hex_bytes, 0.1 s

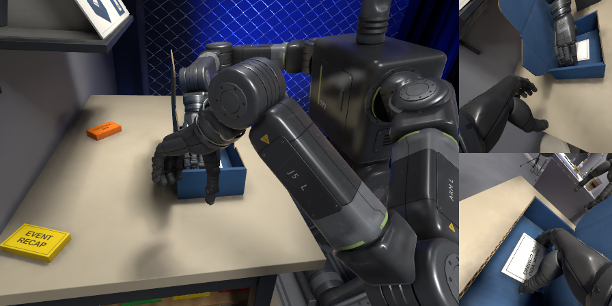R -38 416 644, 0 100 0, 19 0 -98, 96, tips 16 -15 122, 21 99 126, 4 98 125, -13 99 122, -28 106 100. L -41 302 399, -1 100 -2, 75 -1 -66, 69, tips 15 -5 125, 21 -89 126, 4 -89 125, -13 -90 122, -27 -90 109. Base. Camera 1234, 4 50 86, 100 -8 0

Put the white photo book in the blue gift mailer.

80C7E575E80E7FD80D0008017ED7FB80182480380180C80080080080080080C7F574274382C7E57DC78700080082F7F48007CD7F48017CE8018007E28017FA7E27F0800800800
